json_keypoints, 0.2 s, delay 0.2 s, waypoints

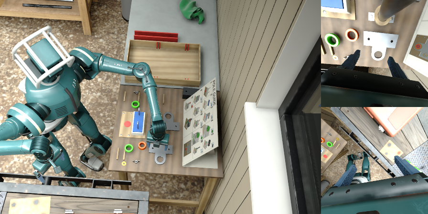R 342 -338 411, 0 0 -100, 0 -100 0, 110. L 569 132 95, 0 0 -100, 93 37 0, 80. Base. Camera 1015 -642 1871, -27 47 -84, 84 54 4
{"right": {"points": [341.6, -337.6, 531.2, 341.7, -272.7, 411.1, 341.7, -402.7, 411.2]}, "left": {"points": [569.5, 131.7, 215.2, 615.4, 150.9, 95.2, 522.8, 113.6, 95.2]}, "base": [0.0, 0.0, 0.000]}

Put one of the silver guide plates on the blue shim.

{"right": {"points": [341.7, -337.7, 530.9, 341.7, -272.7, 410.9, 341.7, -402.7, 410.9]}, "left": {"points": [590.3, 134.7, 181.6, 634.5, 158.9, 61.8, 547.1, 110.6, 61.4]}, "base": [-0.4, 0.1, 0.000]}
